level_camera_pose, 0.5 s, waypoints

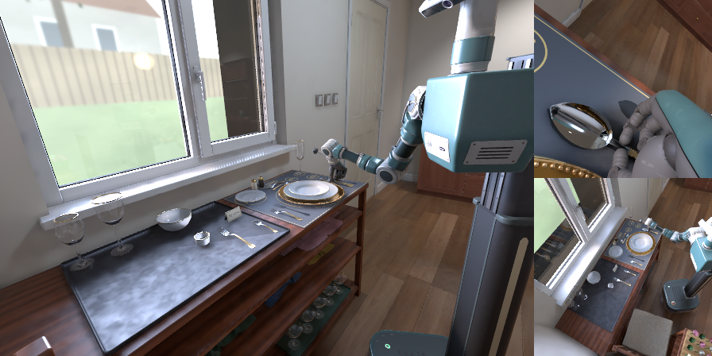R 343 477 1312, -12 99 -12, 70 17 69, 1, tips 18 33 106, 19 54 107, 7 45 63, -10 42 56, -22 42 51. Base. Camera 1245, -2 31 95, 100 7 0
R586619578488599488570517569001t500500500i500500500m500500500r500500500l500500500 B500500500

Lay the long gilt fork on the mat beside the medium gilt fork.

R586619578488598488569517570012t500495501i499512501m499499511r500498506l501497507 B500500501
